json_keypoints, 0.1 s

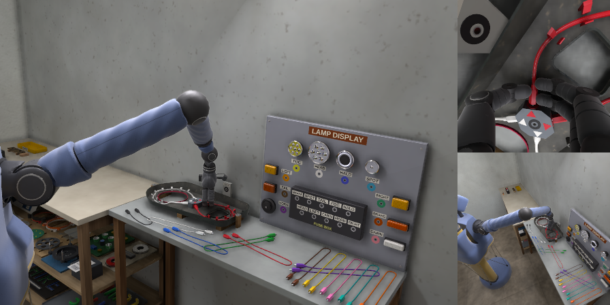R 550 -885 41, 13 -4 -99, -96 23 -14, 6, tips 0 -16 159, 15 11 160, -15 15 161. Base. Camera -1272 -596 832, 94 -19 -28, -19 -98 4
{"arm": {"points": [533.9, -879.8, 159.5, 562.2, -887.7, 42.4, 537.1, -881.7, 38.9], "thumb": [0.0, -15.6, 159.2], "index": [15.2, 11.1, 160.4], "middle": [-15.2, 14.8, 160.6]}, "base": [0.0, 0.0, 0.000]}

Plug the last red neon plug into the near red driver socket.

{"arm": {"points": [533.9, -879.7, 159.5, 561.6, -887.3, 42.3, 537.8, -881.7, 38.9], "thumb": [0.0, -14.6, 158.2], "index": [15.2, 10.1, 159.3], "middle": [-15.2, 11.8, 159.6]}, "base": [0.1, 0.0, 0.000]}
